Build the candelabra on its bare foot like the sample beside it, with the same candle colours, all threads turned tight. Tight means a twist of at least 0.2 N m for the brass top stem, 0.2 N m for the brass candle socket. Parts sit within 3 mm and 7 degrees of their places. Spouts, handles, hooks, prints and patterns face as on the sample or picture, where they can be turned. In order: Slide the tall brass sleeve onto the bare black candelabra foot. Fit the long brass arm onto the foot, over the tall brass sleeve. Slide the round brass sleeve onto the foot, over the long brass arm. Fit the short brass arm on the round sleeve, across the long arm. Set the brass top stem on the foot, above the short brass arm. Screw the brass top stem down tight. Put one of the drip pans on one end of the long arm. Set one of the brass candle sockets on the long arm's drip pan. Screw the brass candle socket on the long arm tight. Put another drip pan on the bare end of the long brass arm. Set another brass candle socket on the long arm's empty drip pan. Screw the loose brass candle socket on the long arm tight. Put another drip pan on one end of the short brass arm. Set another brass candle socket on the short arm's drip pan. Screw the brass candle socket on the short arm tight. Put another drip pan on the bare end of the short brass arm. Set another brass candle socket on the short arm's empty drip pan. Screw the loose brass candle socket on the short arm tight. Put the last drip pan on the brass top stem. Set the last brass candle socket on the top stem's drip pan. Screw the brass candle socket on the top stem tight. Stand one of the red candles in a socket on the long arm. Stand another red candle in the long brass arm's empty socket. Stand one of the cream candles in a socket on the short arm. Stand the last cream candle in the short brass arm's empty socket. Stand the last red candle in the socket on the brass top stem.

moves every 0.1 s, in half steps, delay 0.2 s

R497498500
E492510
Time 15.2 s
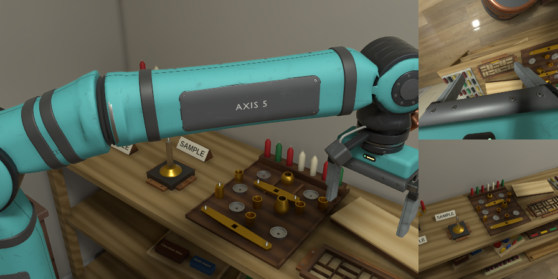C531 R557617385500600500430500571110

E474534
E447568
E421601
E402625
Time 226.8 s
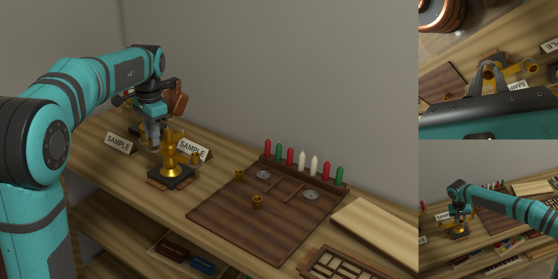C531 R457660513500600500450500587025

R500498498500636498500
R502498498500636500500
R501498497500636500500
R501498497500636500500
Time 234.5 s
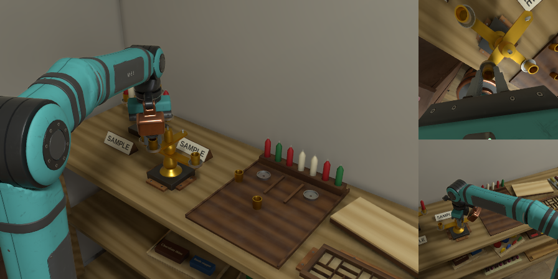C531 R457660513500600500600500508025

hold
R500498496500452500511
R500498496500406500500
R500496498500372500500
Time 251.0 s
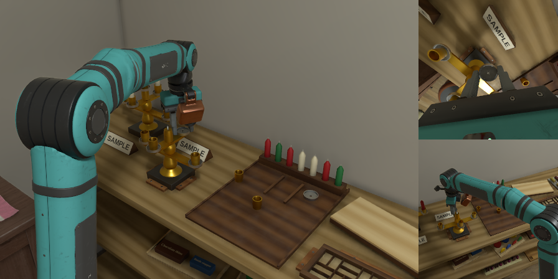C531 R476665536500600500593500536041

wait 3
R501494496
R501476496
R505456493501498498500
R519438477501490498500
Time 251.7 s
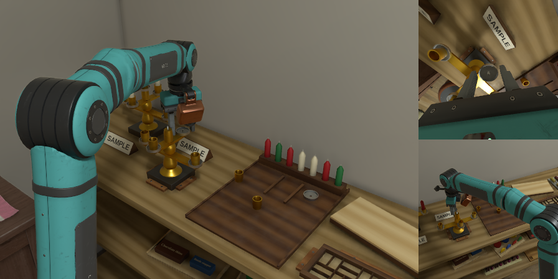C531 R476665536500600500593500536050

R540440458500480500500
R560468436500470500500
R573502423500464500500
R580528417500460500500
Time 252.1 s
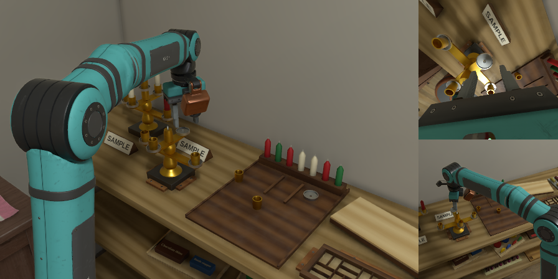C531 R480655532500600500590500543050

R584536415500460500500
R584538414500460500500
R583540415498460499500
R580542416500460497500
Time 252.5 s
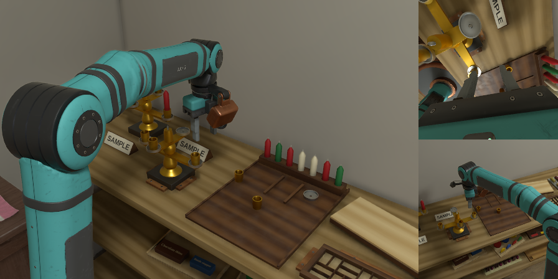C531 R494660518499600500578500563050

R580546416500462497500
R578548416501462499500
R579548416500462500500
R578546420499462498500
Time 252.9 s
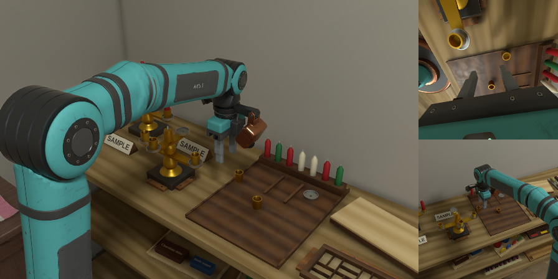C531 R509668503500600500560500580050

R575544423499464498500
R560536435499470498500
R545526450499478498500
R525514472499486498500
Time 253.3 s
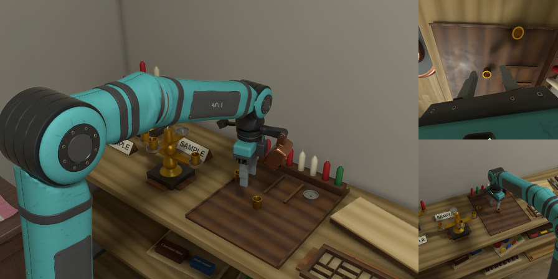C531 R522677490499600500540500592050

hold
hold
hold
hold
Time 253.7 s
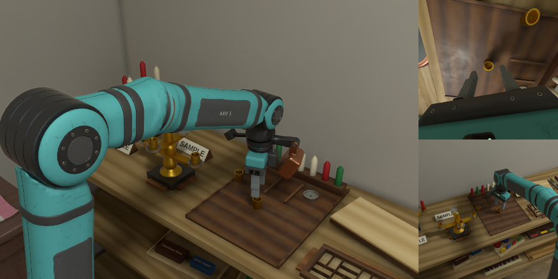C531 R527680485500600500533500595050

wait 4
R498512501500500500488
R498526501
R498542501
R499544498
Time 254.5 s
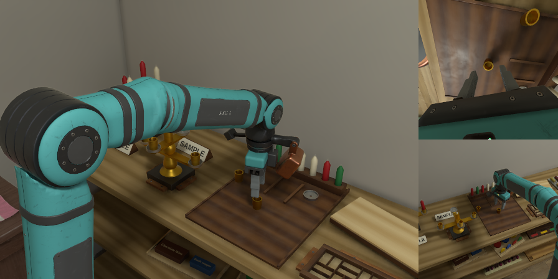C531 R527680485500600500533500595047

R499540498
R499530498
R499516498
hold
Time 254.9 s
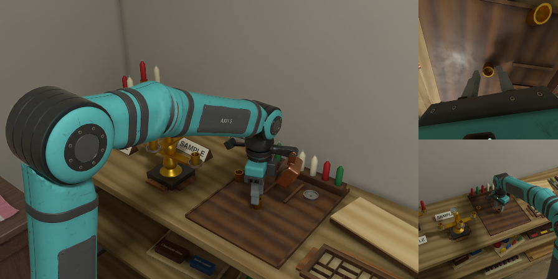C531 R527688485500600500533500595038

hold
hold
R499498498500500500462
hold
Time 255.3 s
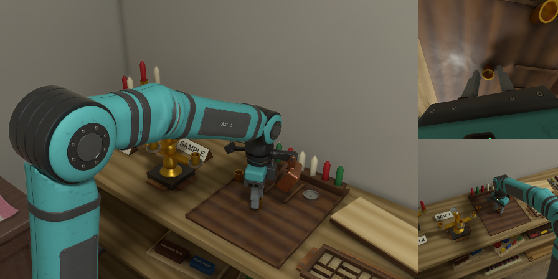C531 R527690485500600500533500595038

hold
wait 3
R493476505500494500500
R489458510500486500500
R477448520502474499500
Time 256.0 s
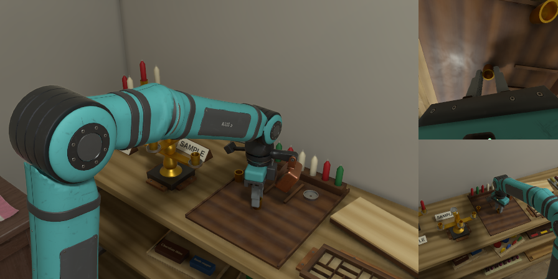C531 R527690485500600500533500595025

R471456528500464500500
R466466534500456500500
R464470534500452500500
R464472535502452500500
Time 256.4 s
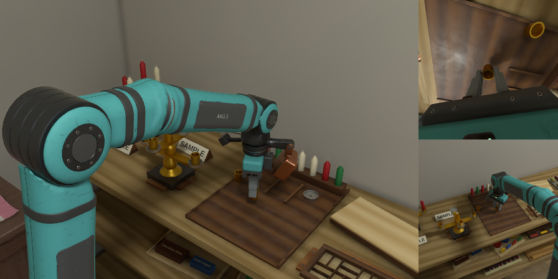C531 R523683489500600500516500599025

R464470534502454500500
R463472535500454500500
R463472535500454500500
R462472534500454500500
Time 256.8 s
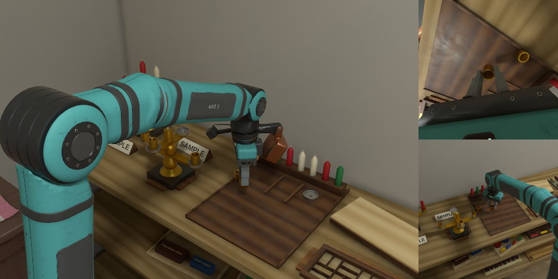C531 R518679495501600500490500600025

R463472534500454500500
R464472533499454502500
R465472533501454503500
R464474534502454501500
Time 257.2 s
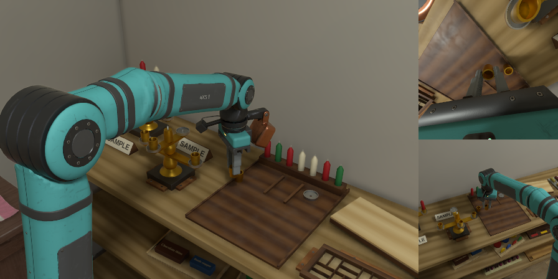C531 R511674501501600500463501593025

R464474535502454501500
R462472535500452500500
R466472534500452500500
R463472534500454500500
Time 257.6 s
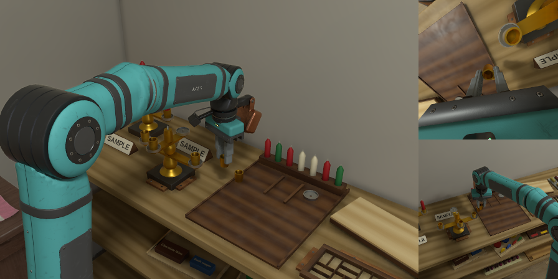C531 R504669508500600500435500576025

R465472533500454500500
R462472533500454500500
R464472532501454502500
R464472533501454502500
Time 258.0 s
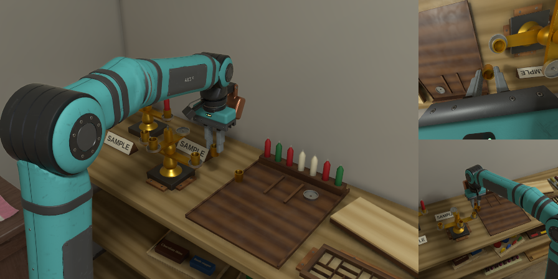C531 R498665514501600500416501554025

R465472533501454502500
R464472534502454499500
R465472535502454499500
R463472534500452500500
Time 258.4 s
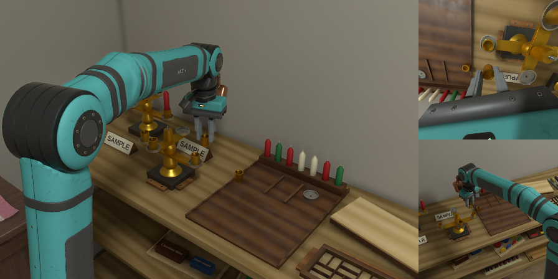C531 R492661520500600500405500532025

R465472533500452500500
R463474532500454500500
R465474533500454500500
R465476532500454502500
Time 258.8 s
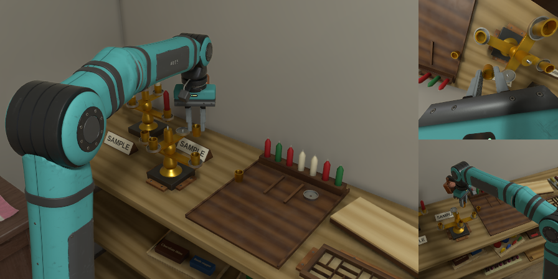C531 R486657527501600500400501503025

R464476534500454502500
R468480531502458500500
R472482526502464501500
R483490513500478500500
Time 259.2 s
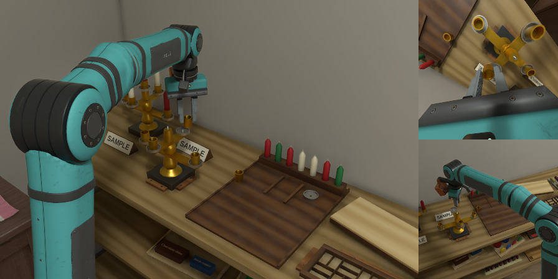C531 R479653533500600500403500474025

R492496503
R498500499500498500500
hold
hold
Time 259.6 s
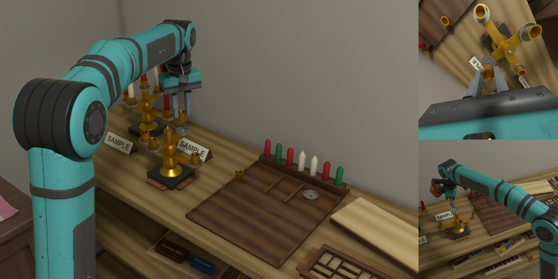C531 R476651536500600500409500459025

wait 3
R500496496
hold
hold
R502512495
R502526495
R502532495
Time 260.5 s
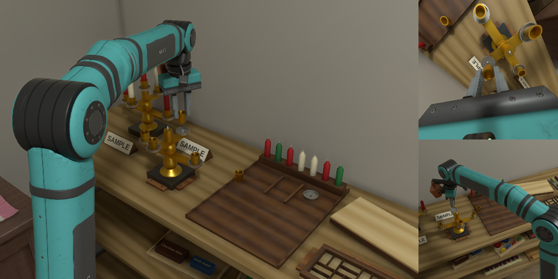C531 R476651536500600500409500459025

R502528496
R501522498
R501516498
R499510497
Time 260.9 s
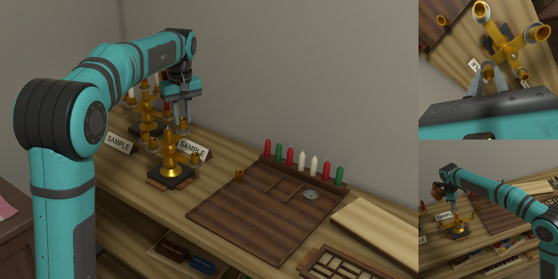C531 R476657536500600500409500459025

hold
hold
R501500498500544500500
R501500498500590500500
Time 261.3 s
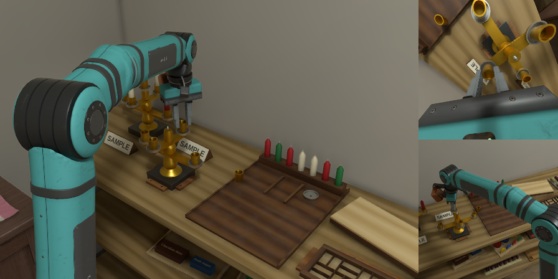C531 R476659536500600500409500459025

R501500498500624500500
R500500498500630500500
R500500498500632500500
R500500498500632500500
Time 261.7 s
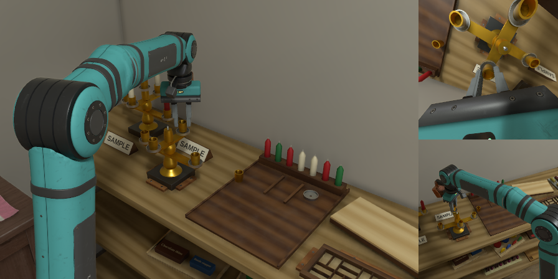C531 R476659536500600500400500509025

R499500498500632500500
R501500497500632500500
R500500497500632500500
R501500498500632500500
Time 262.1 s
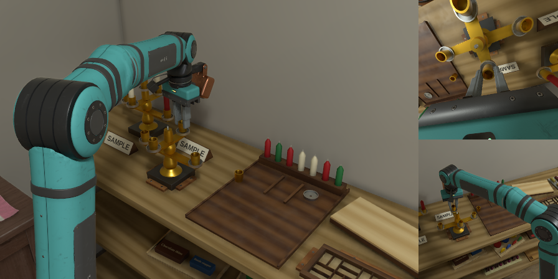C531 R476659536500600500438500578025

R501500498500632500500
R500500498500632500500
R500500498500632500500
R501500498500632500500
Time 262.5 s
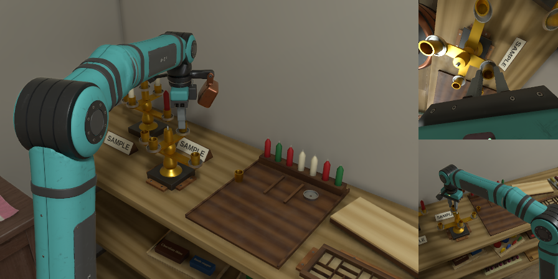C531 R476659536500600500513500599025

R501500497500632500500
R500500497500632500500
R501500499500632500500
R501500498500626500500
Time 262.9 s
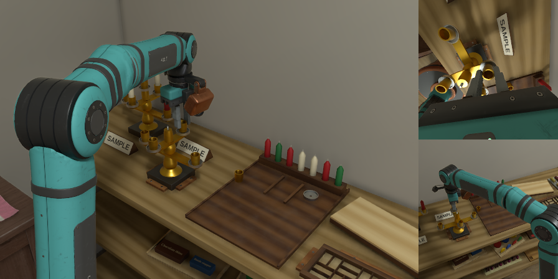C531 R476659536500600500580500560025

R501500498500588500500
hold
hold
hold
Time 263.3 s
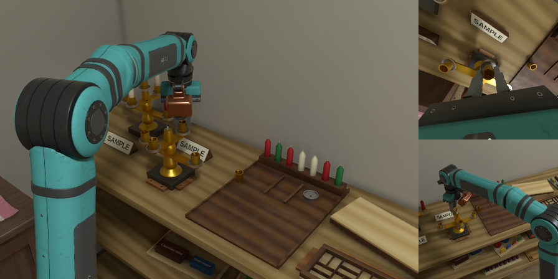C531 R476659536500600500600500497025

R500500498500502500500
hold
hold
R500496498
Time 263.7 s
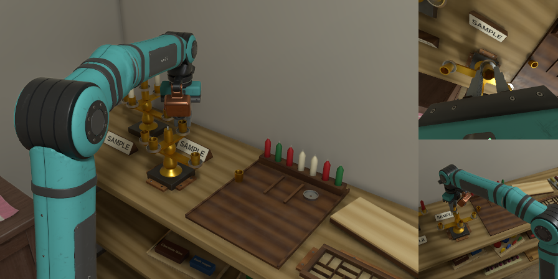C531 R476659536500600500600500495025

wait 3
R500498496500454500510
R500498496500408500500
R500498496500372500500
R500496498502364500500
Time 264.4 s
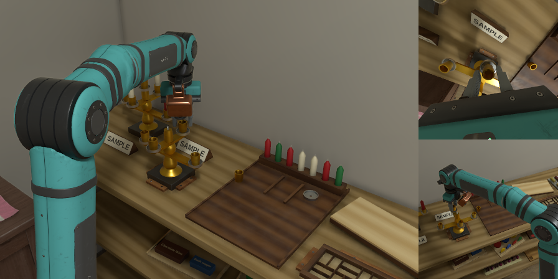C531 R476659536500600500600500508035

R501496498502364501500
R499496497501364498500
R500498497501364499500
R501498497502364499500
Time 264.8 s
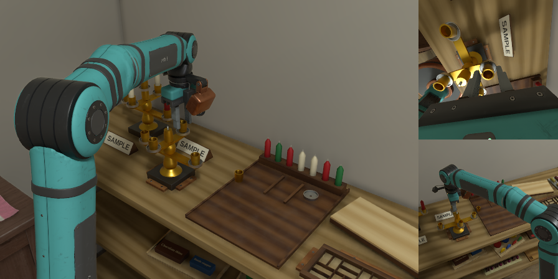C531 R476659536499600500562500579035

R501498497500364500500
R499496496500364500500
R498496496500364500500
R499496498500364500500
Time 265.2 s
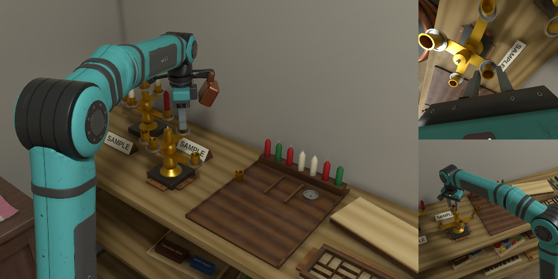C531 R476659536500600500483500599035

R501498498500366500500
R501498498500366500500
R500498497501364502500
R500496496501364502500
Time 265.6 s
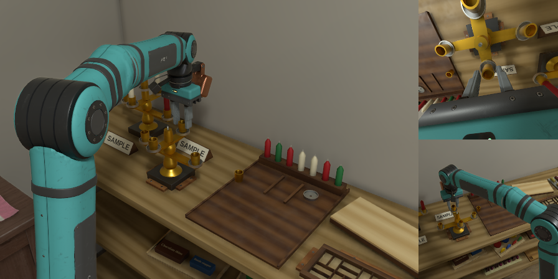C531 R476659536500600499416500554035

R499496496500364500500
R500496498500364500500
R500498498500364500500
R501498498502364501500
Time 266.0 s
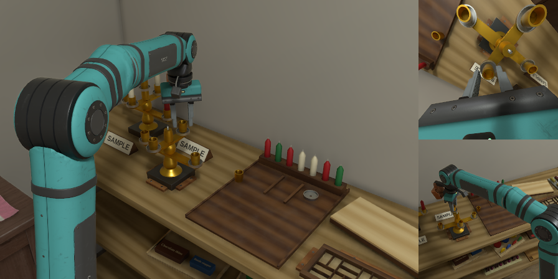C531 R476659536500600500403500474035

R501498498502364501500
R500496497500364500500
R501496497500364500500
R499496498500364500500
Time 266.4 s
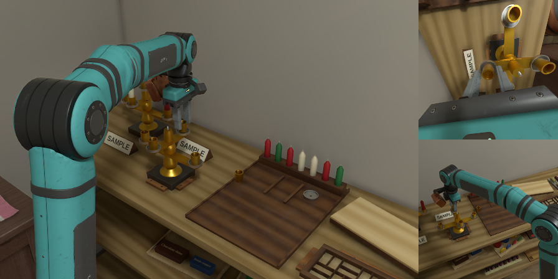C531 R476659536500600500455500411035

R500496498500366500500
R500498498500366500500
R501498496498364499500
R500498496498372499500
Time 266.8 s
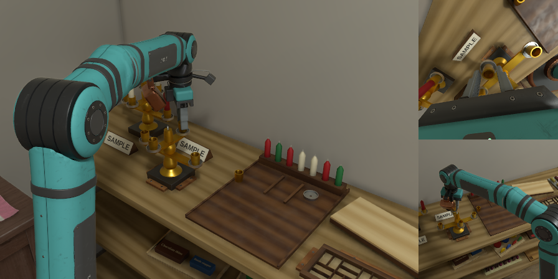C531 R476659536500600500545500411035

R500496497500410500500
hold
R501496497500488500500
hold
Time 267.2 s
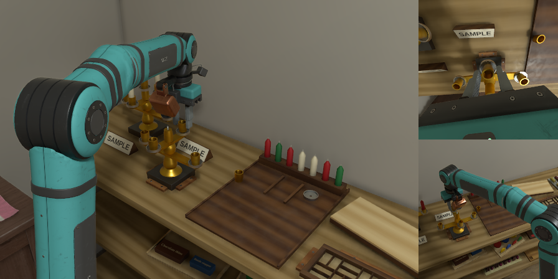C531 R476659536500600500587500450035

hold
R499498498500546500465
R499498498500592500500
R499498498500628500500
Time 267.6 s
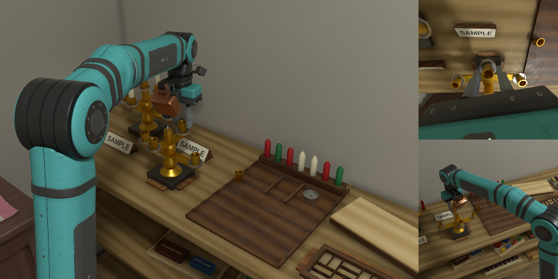C531 R476659536500600500587500451035

R500498497501636499500
R500498497500636500500
R499498497500636500500
R500498498500636500500
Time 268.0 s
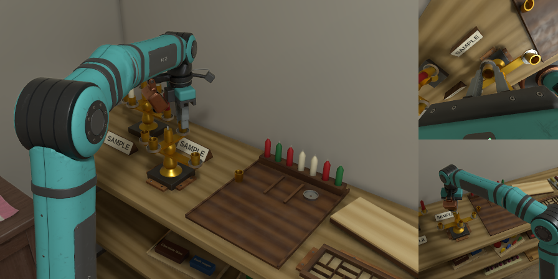C531 R476659536500600500532500405026

R500498498502630500500
R500498498502604500500
R499498498502574499500
R501498497500554500500
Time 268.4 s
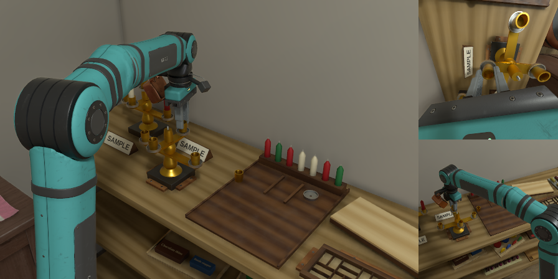C531 R476659536500600500447500415025

R500498497500546500500
R500498497500544500500
R500498497501548499500
R500498497500572500500
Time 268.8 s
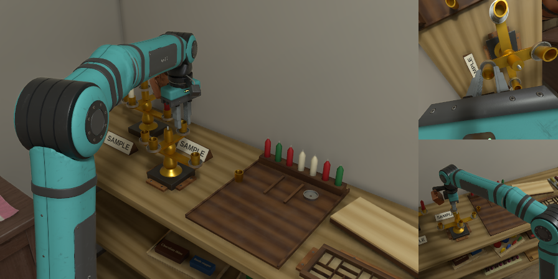C531 R476659536500600500423500436025

R500498497500602500500
R499498497500624500500
R501498498501634498500
R500498498500636500500
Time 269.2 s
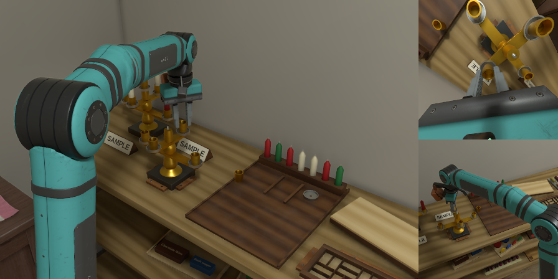C531 R476659536500600500403500476025

R500498498500636500500
R499498498500636500500
R501498497500636500500
R500498497500636500500
